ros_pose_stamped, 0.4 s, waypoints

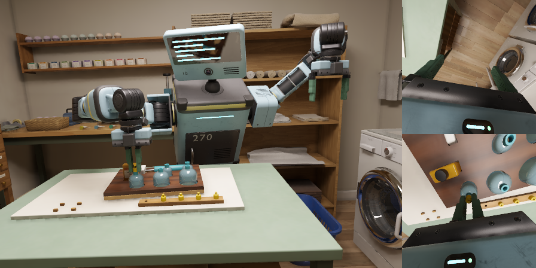R 513 -336 98, 1 0 -100, 17 99 1, 13. L 491 332 282, 0 0 -100, 0 100 0, 110. Base. Camera 1310 -259 344, -97 16 -19, 17 98 -4
right_pose: {position: {x: 0.5131, y: -0.3363, z: 0.0978}, orientation: {x: 0.086, y: 0.996, z: 0.002, w: 0.007}}
right_gripper: {position: 0.0134}
left_pose: {position: {x: 0.4906, y: 0.3324, z: 0.2819}, orientation: {x: 0.000, y: 1.000, z: 0.000, w: 0.001}}
left_gripper: {position: 0.1100}
base: {forward: 0.0000, left: 0.0000, turn_left: 0.000}

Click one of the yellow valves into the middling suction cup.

right_pose: {position: {x: 0.5131, y: -0.3363, z: 0.0978}, orientation: {x: 0.084, y: 0.996, z: 0.004, w: 0.001}}
right_gripper: {position: 0.0000}
left_pose: {position: {x: 0.4926, y: 0.3315, z: 0.2815}, orientation: {x: 0.000, y: 1.000, z: 0.000, w: 0.000}}
base: {forward: -0.0001, left: -0.0001, turn_left: 0.000}
